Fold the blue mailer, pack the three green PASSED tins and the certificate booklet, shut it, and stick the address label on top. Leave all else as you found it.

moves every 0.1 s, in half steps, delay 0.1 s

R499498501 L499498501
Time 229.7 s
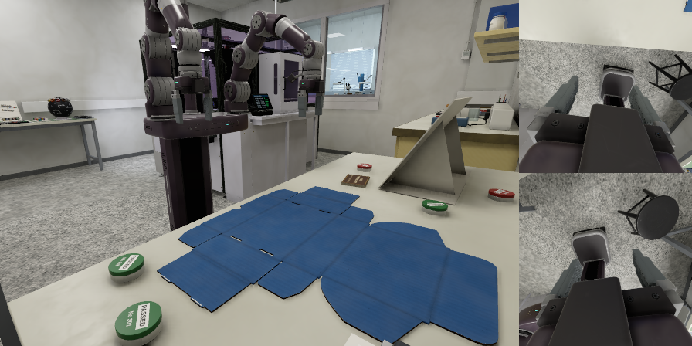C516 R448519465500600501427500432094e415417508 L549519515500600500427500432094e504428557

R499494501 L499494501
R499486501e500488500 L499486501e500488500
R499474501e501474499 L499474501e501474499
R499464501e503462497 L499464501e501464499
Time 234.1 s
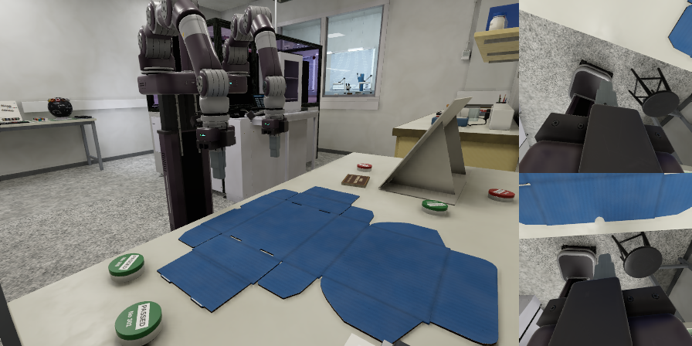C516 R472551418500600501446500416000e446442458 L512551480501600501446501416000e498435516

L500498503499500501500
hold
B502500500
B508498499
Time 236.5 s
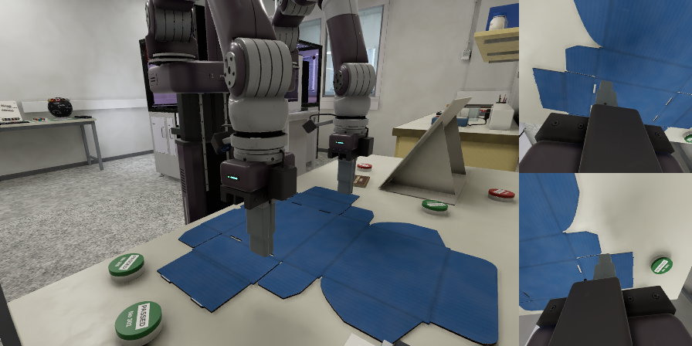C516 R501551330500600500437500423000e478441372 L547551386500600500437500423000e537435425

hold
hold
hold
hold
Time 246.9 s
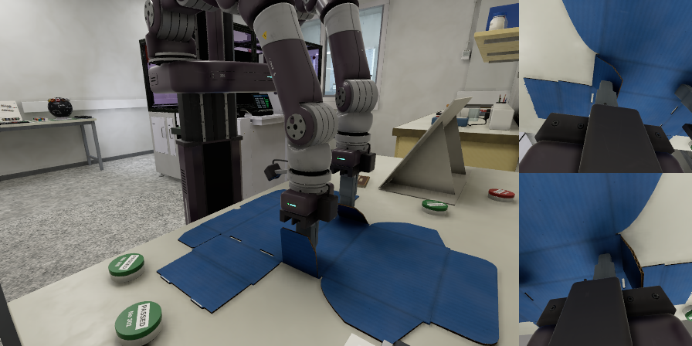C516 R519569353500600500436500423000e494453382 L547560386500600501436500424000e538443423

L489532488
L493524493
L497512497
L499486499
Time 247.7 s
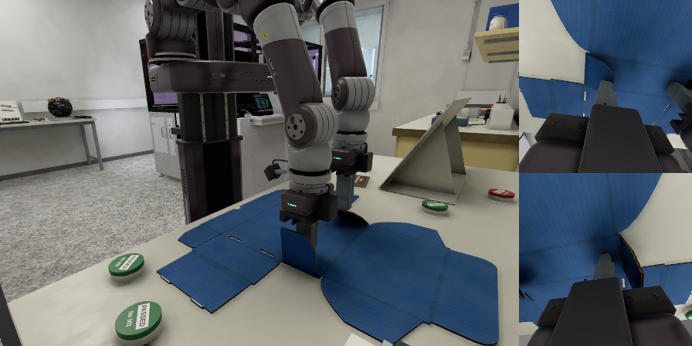C516 R519569353500600500436500423000e494453382 L544556383500600499435500424000e536444422

R498474504 L499462501
R485462513 L493484525
R459474538 L480502567
R441488554 L472510596
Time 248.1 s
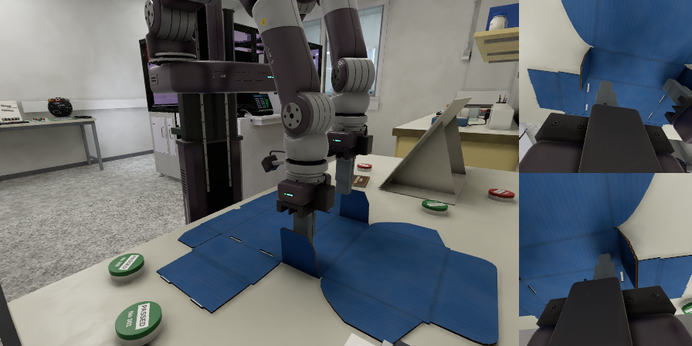C516 R517565355500600500436500423000e494448382 L543550386500600500436500424000e535435424

R437494558 L470512603
R438496557 L470512601
R437496555 L470514601
R437496555 L470514601
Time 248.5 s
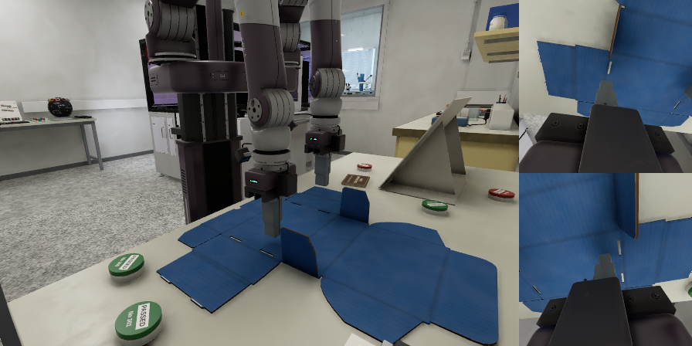C516 R503563367500600499436500423000e491439383 L536552407500600499435500424000e533429427

R437496555 L471514602
R438496557 L471514602
R438496557 L471514599
R439502555501500501500 L473524589
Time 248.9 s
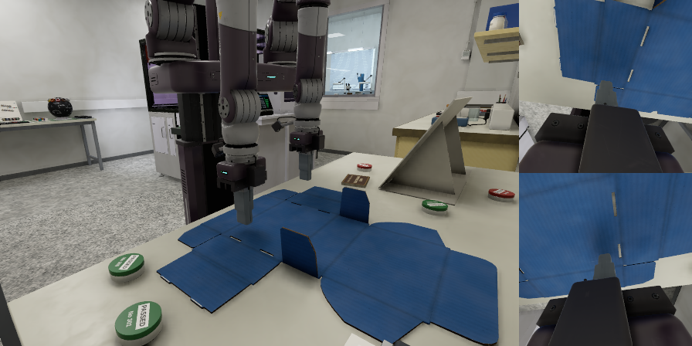C516 R489563379501600500436500423000e486436383 L530556429500600500436500424000e530428430

R443512550 L477544573e488556487
R459514535 L485544549e492556483
R481508518 L493522522
hold
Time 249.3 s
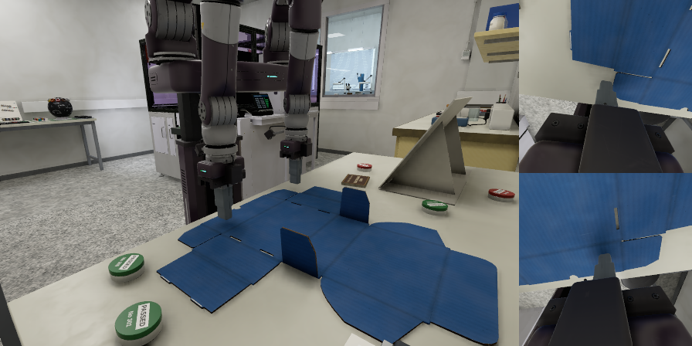C516 R479565388500600500436500423000e482437382 L525564442500600500435500424000e527438428

hold
hold
R501510501 L497510500
R500520500 L496522498500498500500
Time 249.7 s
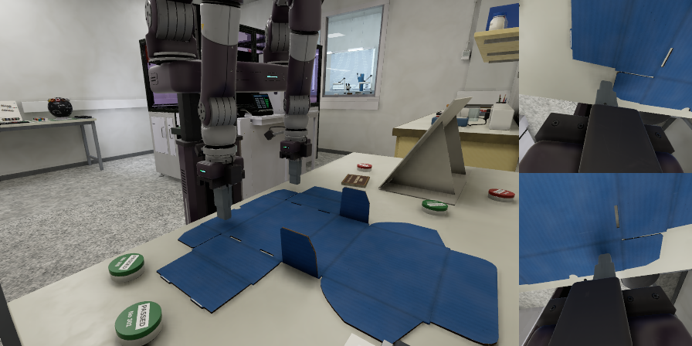C516 R479565388500600500436500423000e482438383 L525564442500600500436500424000e527438428

R500520500 L497522497
R500514500 L497514497
R500512503 L494510497
R500512503 L494508497
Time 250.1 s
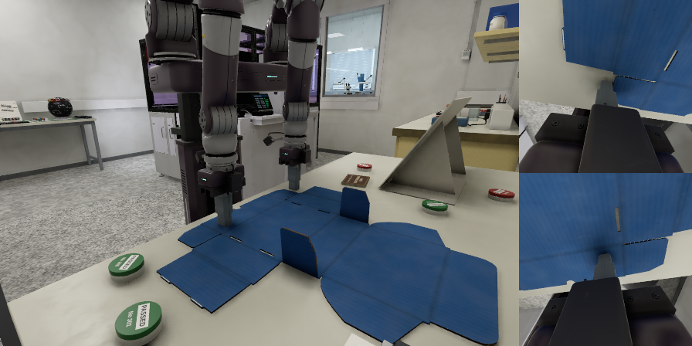C516 R479569387500600500436500423000e482442382 L525569441500600500436500423000e526443428

L495502494
R500514503 L495498491
L497494494
L497488494
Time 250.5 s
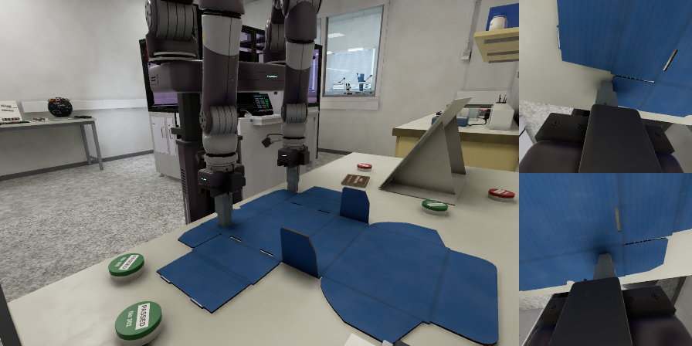C516 R479569387499600500436499423000e482442382 L524569441500600501436501423000e524443427

L496480493
L496474493
L493470490
L491468487
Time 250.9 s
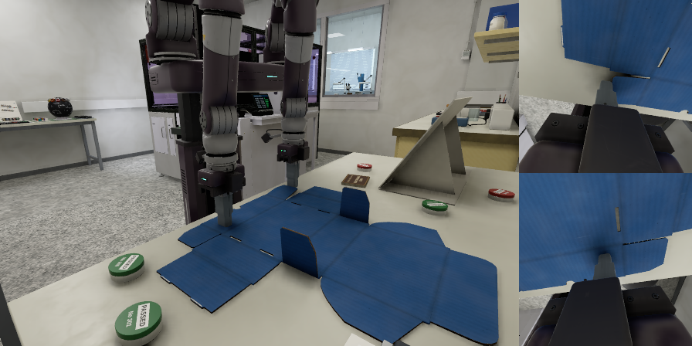C516 R479569387499600500436499423000e482442382 L523565440500600501436501423000e524440428

L488466484
L485466481
L481470477
L479474474
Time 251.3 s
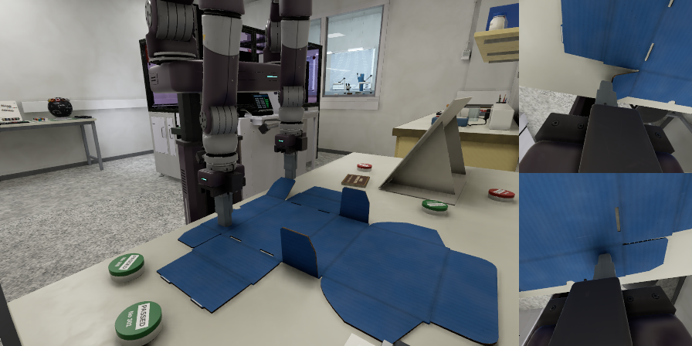C516 R479569387499600500436499423000e482442382 L521558438500600501436501423000e522432428

L477480469
L475490466
L471500462
L471504462
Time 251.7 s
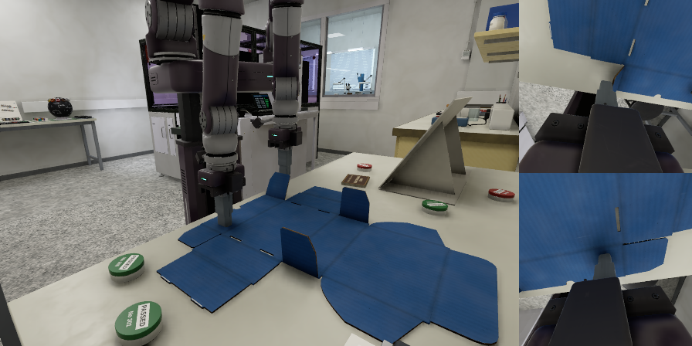C516 R479569387500600500436499423000e482442382 L516554431500600501436501423000e517427429

L472506463
L470510465
L470516465
L474522469
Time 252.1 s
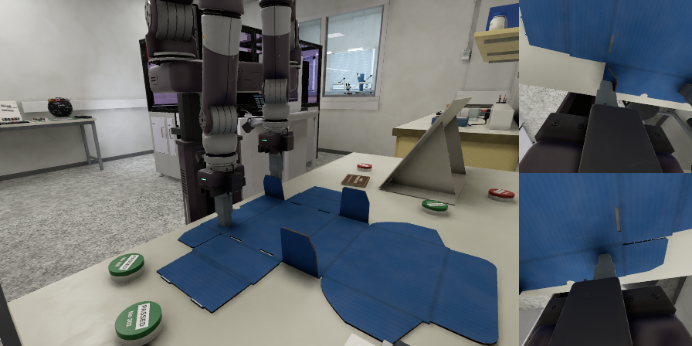C516 R479569387500600500436500423000e482442382 L509556423500600500436500423000e511429428

L479528474
L483534478
L488534484
L492530491
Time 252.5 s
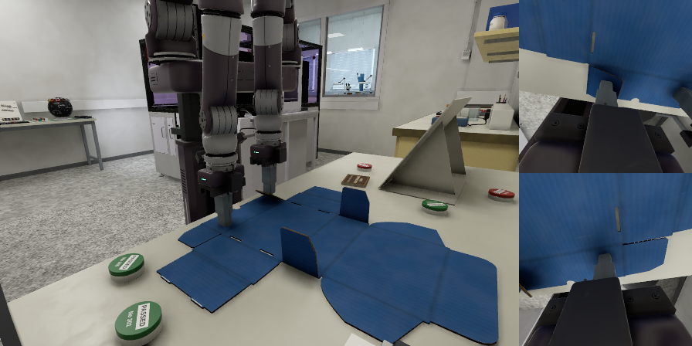C516 R479569387500600500436500423000e482442382 L504564417500600501436500423000e506437425

L497518497
L500502500
L500470500
L499442499
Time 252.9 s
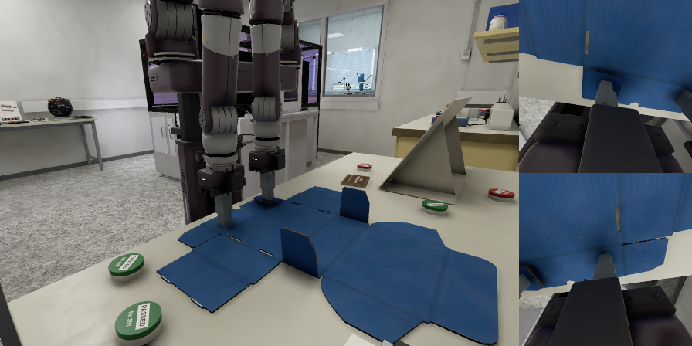C516 R479569387500600500436500423000e482442382 L504565417500600500436500423000e505439425

L497430497
R500508503 L497432497
R500488503 L499452499
R494466497 L501476501
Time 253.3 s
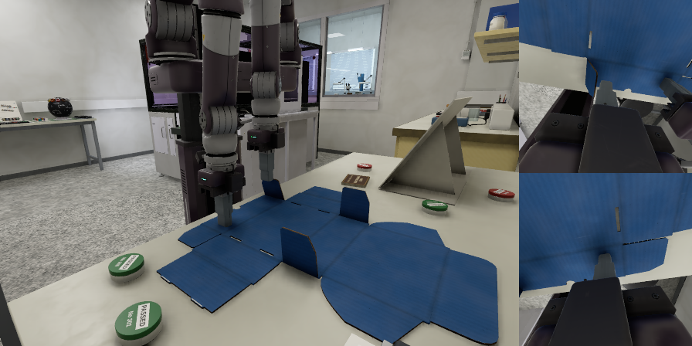C516 R479568387500600500436500423000e482441382 L503550416500600500436500423000e506424428

R470462470 L504506507
R443472441 L506532513
R431478425 L508544515
R431484422 L508546512
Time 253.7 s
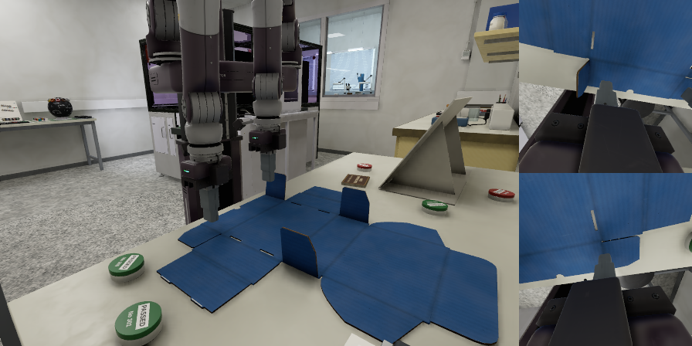C516 R471562379500600500436501423000e474435378 L504554417500600500436500423000e506427427

R442506434 L508546512
R456526448 L507542510
R476520471 L504524507
L503506503
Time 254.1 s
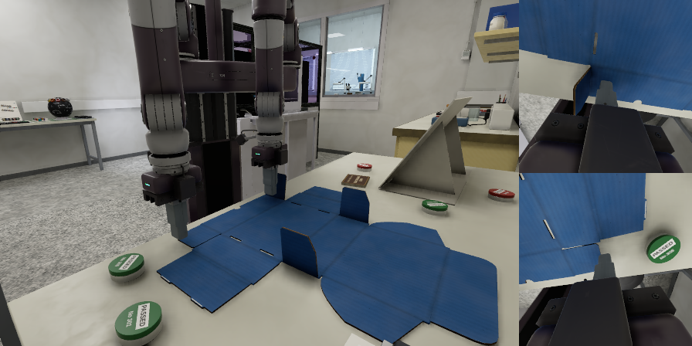C516 R460565365500600501436501423000e459437371 L506564419500600501436500423000e507436425

hold
hold
Le491498476
Le491498476
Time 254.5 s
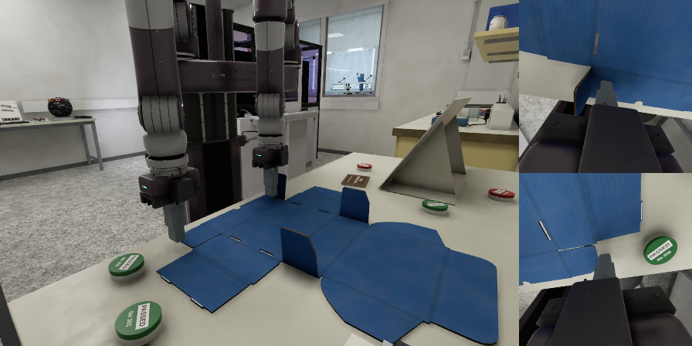C516 R459565365500600500436500423000e458437371 L506564419500600500436500423000e507437425

R500500503 Le491498476
Le491498476
R503500503 L500500503
Le491498476
R500498503 Le490498468
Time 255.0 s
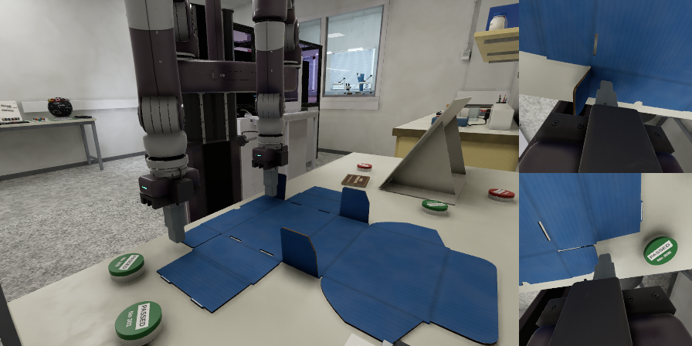C516 R460565365500600500436500423000e458438371 L506564419500600500436500423000e507437425

Le494500484
hold
hold
R501508501 L500510503
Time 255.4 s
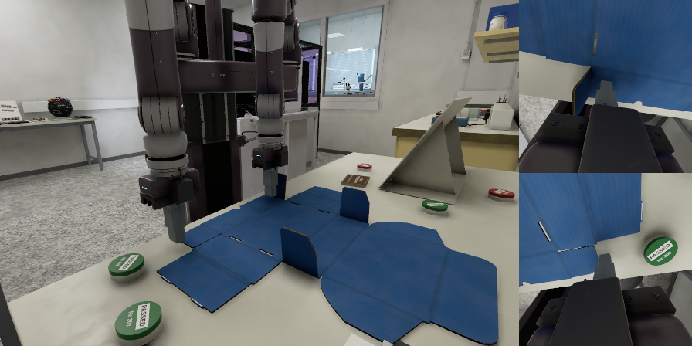C516 R459565364500600500436500423000e458438371 L506564419500600500436500423000e507437422

R501520501499500501500 L500520503499500499500
R501520501 L500518503
R503514503 L500514503
R505508506 L500512503
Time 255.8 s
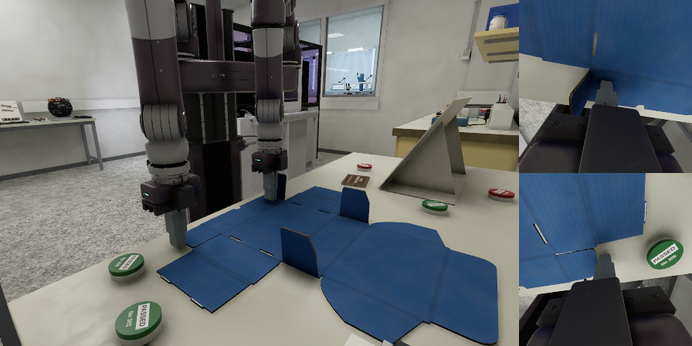C516 R460568365500600500436500423000e458441370 L506567419500600500436500423000e506440422

R505506509 L500512503
R505502509 L500510503
R507500510
R507496507
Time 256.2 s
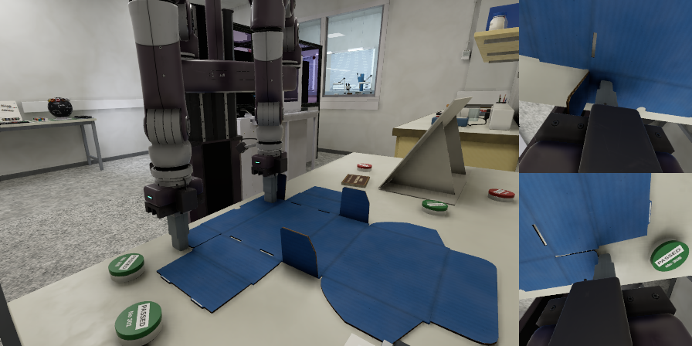C516 R461570366499600499436499423000e460442370 L506569419501600500436500423000e506442422

R505490506
R505482506
R505474509
R508470512
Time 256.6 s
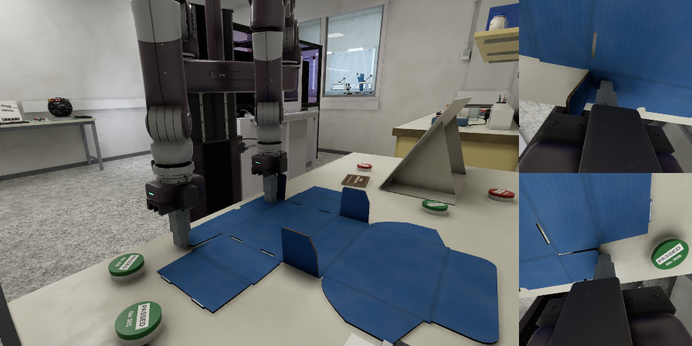C516 R461568366499600499436499423000e460441371 L506569419501600500436500423000e506442422

R509468513
R512466516501500499500
R516466521
R520468525
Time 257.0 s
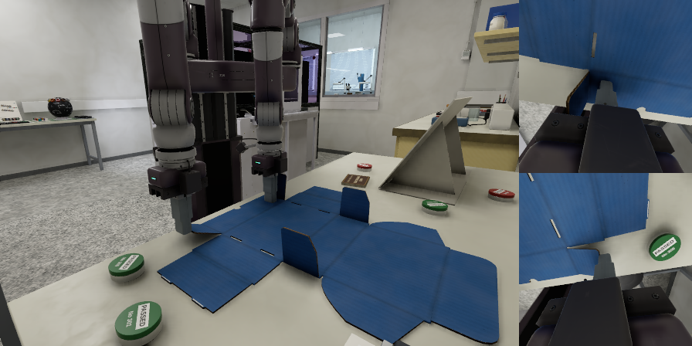C516 R462561368499600499436499423000e462434372 L506569419501600500436500423000e506442422

R523472528
R526482531
R527492532
R528498534
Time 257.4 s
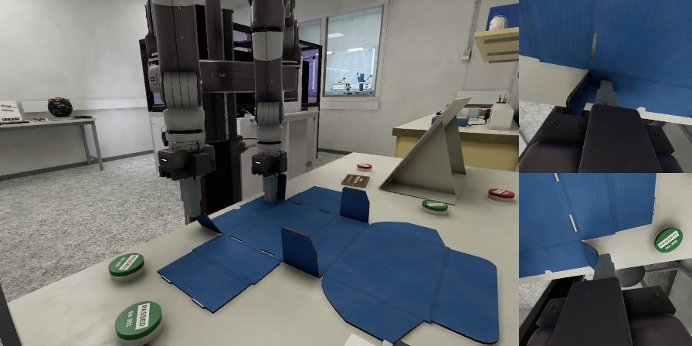C516 R467555373499600499436499423000e466428376 L506569419501600500436500423000e506442422

R530500535
R531504540
R532510538
R531516537
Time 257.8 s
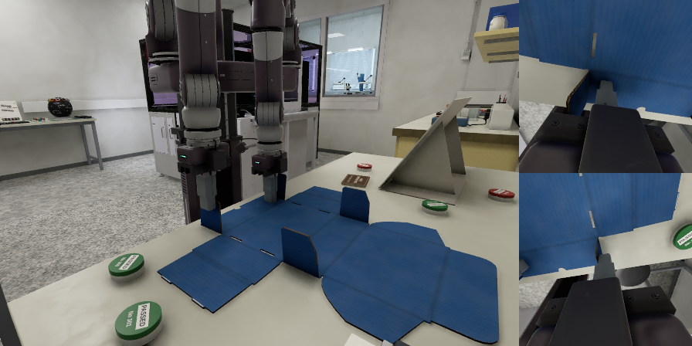C516 R473555380499600499436499423000e473428380 L506569419501600500436500423000e506442422

R528522534
R523530528
R519534523
R513532518
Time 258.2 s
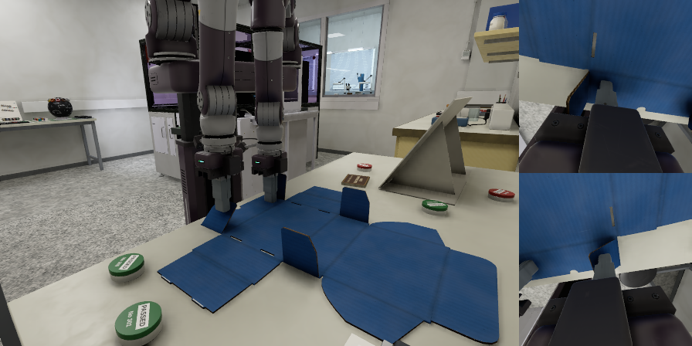C516 R479561387499600499436499423000e481433384 L506569419500600500436500423000e506442422

R508528512
R505516506
R503500503
R500470503
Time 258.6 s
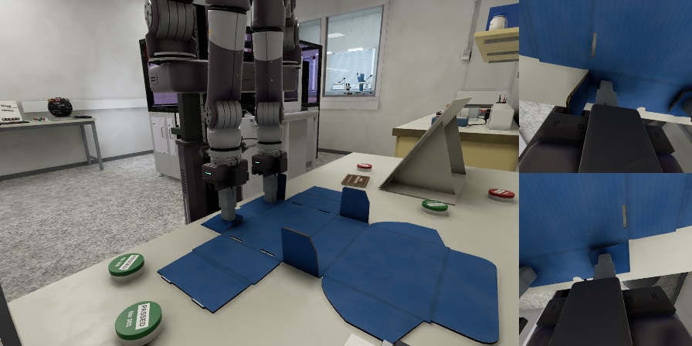C516 R481567390499600499436499423000e485439385 L506569419500600500436500423000e506442422

R501442504
R503430503
R501434504
R501458504
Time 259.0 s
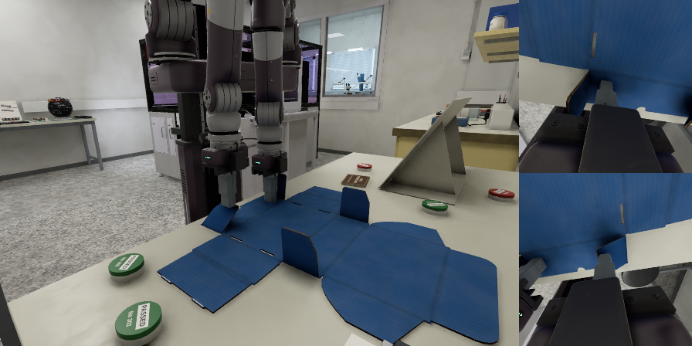C516 R481556390500600499436499423000e484429387 L506569419501600500436500423000e506442422

hold
hold
hold
hold
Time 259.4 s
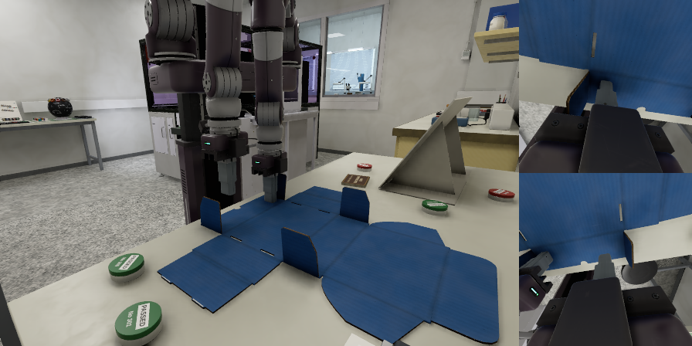C516 R481551390500600499436499423000e483424389 L506569419500600500436500423000e506442422

hold
hold
hold
R533496467 L501486499
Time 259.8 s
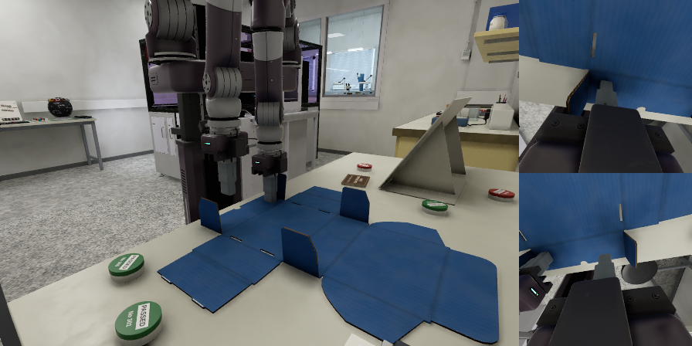C516 R481551390500600499436499423000e483424389 L506569419500600500436500423000e506442422

R560496435501498499500 L503468492
R546500414 L507466472
R517504406e489508483 L510480458e516484485
R494508413 L510490455
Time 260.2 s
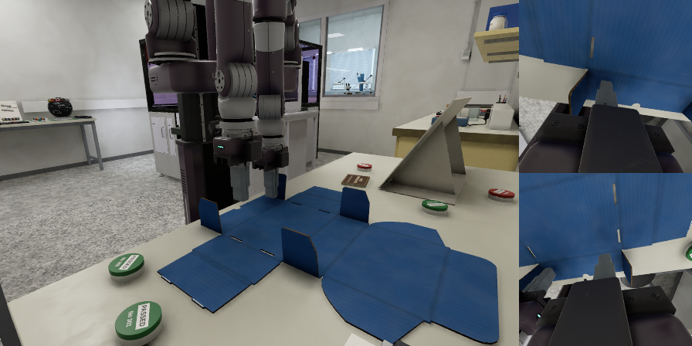C516 R490552376500600501437500423000e482426385 L507563415500600499436500423000e508436421

R481510426 L510498464500500500500
R476510432 L510500466
R462508426 L512498459
R447512418 L515498454
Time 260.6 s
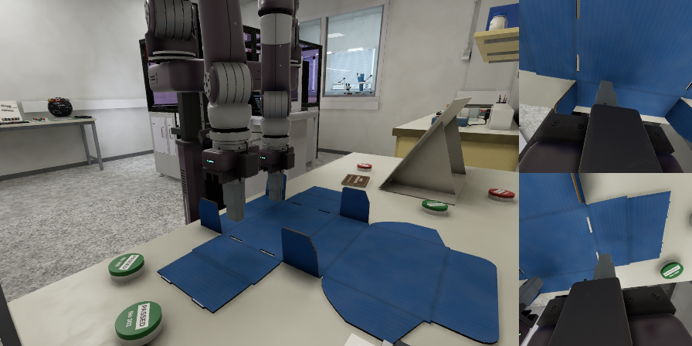C516 R487554361500600501437501423000e477430379 L509563407500600500436500423000e510437420

R439514415 L515498448
R435514414 L515500448
R433512415 L512512457
R438510424 L510522469
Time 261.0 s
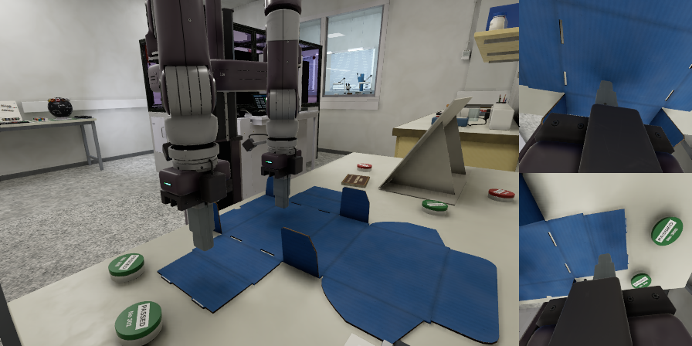C516 R473557339501600501437502423000e462439369 L512563394500600500436500423000e514441418

R461506454 L506522483
L503518497
L501512501
L500510503
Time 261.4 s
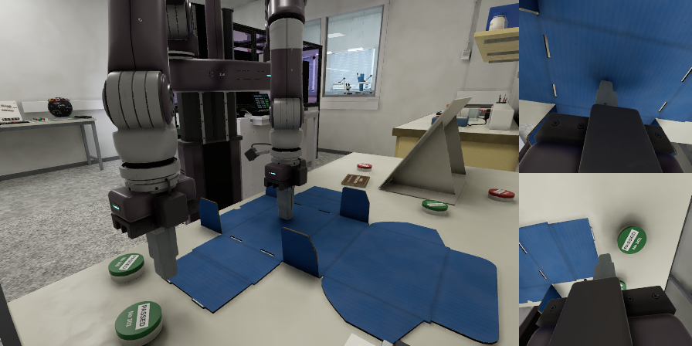C516 R467559331501600501437501423000e459442367 L513568391500600500436500423000e515445418

L500510503
L500512503
R500500500
L500514503
